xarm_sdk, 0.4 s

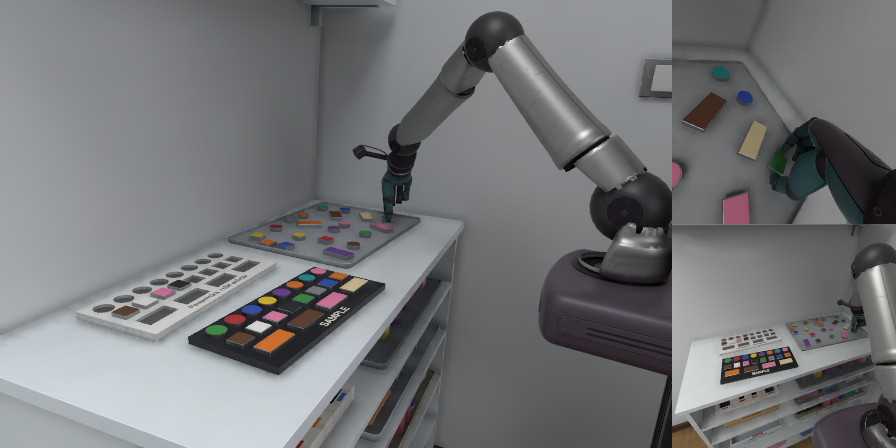R 613 -287 24, 0 0 -100, 51 -86 0, 21, tips 15 21 124, 15 72 125, 6 43 74, -10 40 66, -21 39 60. Base. Camera 36 931 362, 50 -83 -27, -85 -53 5
arm.set_servo_cartesian([612.9, -287.4, 23.9, -179.8, -0.1, 30.8])
arm.set_gripper_position(187)
arm.move_thumb(14.6, 21.5, 124.1)
arm.move_index(14.9, 72.1, 125.0)
arm.move_middle(6.1, 43.1, 73.9)
arm.move_ring(-10.1, 40.2, 65.8)
arm.move_little(-21.0, 39.2, 59.8)
base.move(0.0, 0.0, 0.0)

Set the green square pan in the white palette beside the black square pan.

arm.set_servo_cartesian([612.8, -287.6, 19.2, -179.8, -0.1, 30.8])
arm.set_gripper_position(106)
arm.move_thumb(14.7, 27.5, 124.1)
arm.move_index(15.0, 66.3, 125.0)
arm.move_middle(6.1, 43.5, 73.8)
arm.move_ring(-10.1, 40.4, 65.8)
arm.move_little(-20.7, 38.8, 59.1)
base.move(0.0, -0.1, 0.0)
